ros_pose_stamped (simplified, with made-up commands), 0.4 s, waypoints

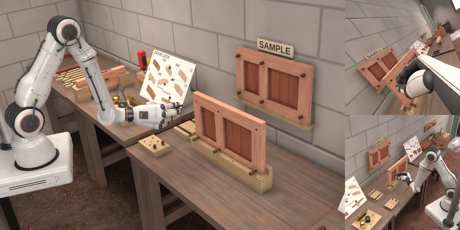R 655 155 277, 84 47 -27, 52 -84 15, 1, tips 22 56 176, 34 77 178, 8 80 178, -15 61 79, -31 60 72. Base. Camera 367 -1382 1044, 16 87 -46, 97 -23 -10
pose: {position: {x: 0.6554, y: 0.1547, z: 0.2766}, orientation: {x: -0.752, y: -0.262, z: -0.595, w: 0.107}}
gripper: {position: 0.0012}
thumb: {thumb_x: 0.0217, thumb_y: 0.0560, thumb_z: 0.1760}
index: {index_x: 0.0337, index_y: 0.0766, index_z: 0.1778}
middle: {middle_x: 0.0082, middle_y: 0.0804, middle_z: 0.1778}
ring: {ring_x: -0.0147, ring_y: 0.0606, ring_z: 0.0792}
little: {little_x: -0.0313, little_y: 0.0598, little_z: 0.0720}
base: {forward: 0.0000, left: 0.0000, turn_left: 0.000}

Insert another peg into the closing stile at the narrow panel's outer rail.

pose: {position: {x: 0.6974, y: 0.1502, z: 0.2797}, orientation: {x: -0.748, y: -0.135, z: -0.639, w: 0.113}}
gripper: {position: 0.0000}
thumb: {thumb_x: 0.0212, thumb_y: 0.0734, thumb_z: 0.1699}
index: {index_x: 0.0315, index_y: 0.0688, index_z: 0.1747}
middle: {middle_x: 0.0082, middle_y: 0.0699, middle_z: 0.1729}
ring: {ring_x: -0.0150, ring_y: 0.0611, ring_z: 0.0787}
little: {little_x: -0.0304, little_y: 0.0594, little_z: 0.0724}
